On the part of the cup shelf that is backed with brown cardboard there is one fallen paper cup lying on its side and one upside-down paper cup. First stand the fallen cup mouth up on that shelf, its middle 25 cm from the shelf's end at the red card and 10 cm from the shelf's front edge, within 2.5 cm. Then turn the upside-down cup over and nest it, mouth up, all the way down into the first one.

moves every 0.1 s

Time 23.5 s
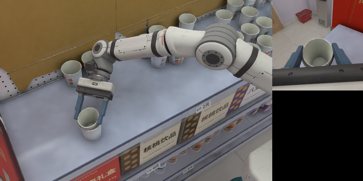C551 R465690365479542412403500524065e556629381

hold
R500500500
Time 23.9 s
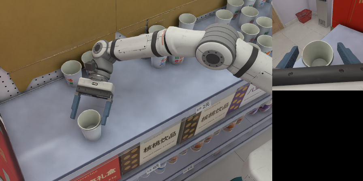C551 R465690365479542412403500524092e556629381

hold
R501495503
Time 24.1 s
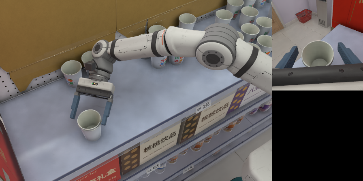C551 R465690365479542412403500524092e556629381

R502488509
R505480518
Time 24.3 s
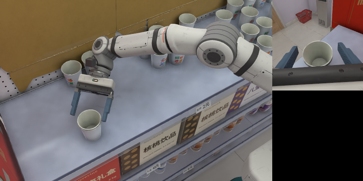C551 R466687367479542412403500524092e556628382

R507474529
R508471537
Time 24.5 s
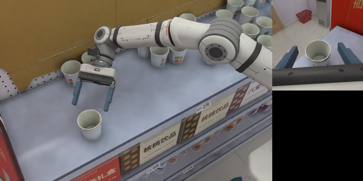C551 R468680374478542412403500524092e558627384

R509473540
R509476536
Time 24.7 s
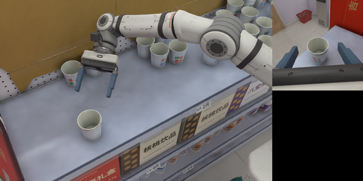C551 R470675383478542412403500524092e560627388

R507480529
R504487519
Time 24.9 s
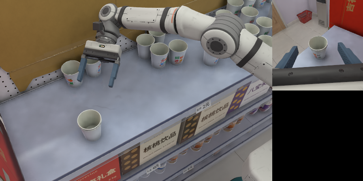C551 R471671389479542412403500524092e561629392

R502494508
hold
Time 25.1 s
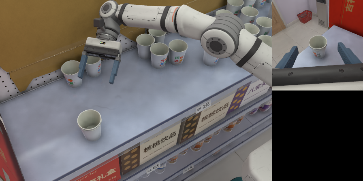C551 R472670390479542412403500524092e562630393

hold
hold
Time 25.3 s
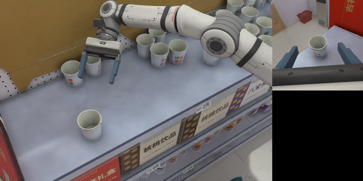C551 R472670390479542412403500524092e562629393

hold
hold
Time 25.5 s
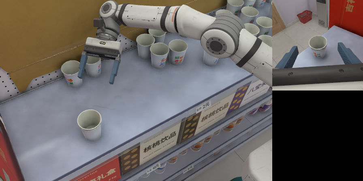C551 R472670390479542412403500524092e562629393

hold
hold
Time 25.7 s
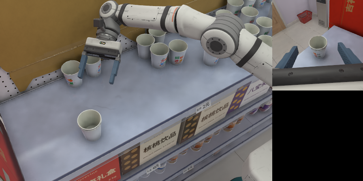C551 R472670390479542412403500524092e562629393

R500500500
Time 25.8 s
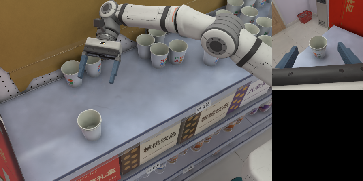C551 R471670390479542412403500524092e562629393

done
